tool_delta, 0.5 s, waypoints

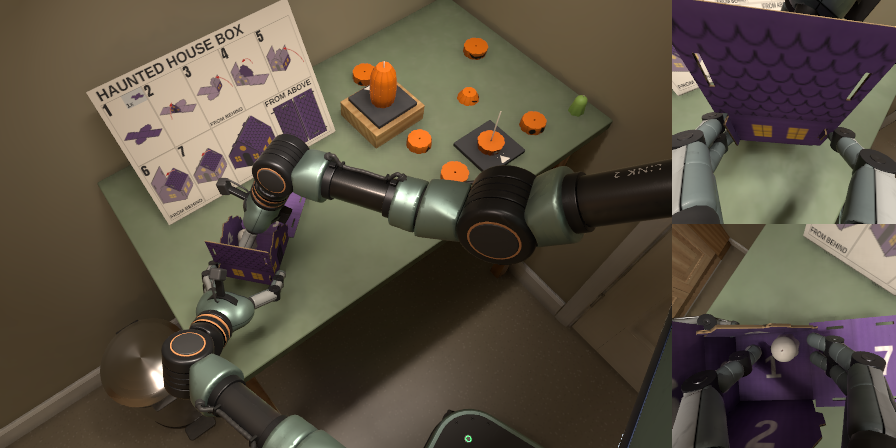R -198 833 461, -39 92 0, 25 11 96, 52, tips 0 -34 145, 12 33 147, -12 37 146. L -187 833 389, 20 53 82, 98 -6 -20, 93, tips 0 52 146, 12 -58 147, -12 -58 147. Base. Camera 931, -4 86 50, 100 4 0

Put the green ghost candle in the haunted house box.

R511543433500499498498t500500500i500500500m500496500 L501501500500500500485t500483500i500509501m500520501
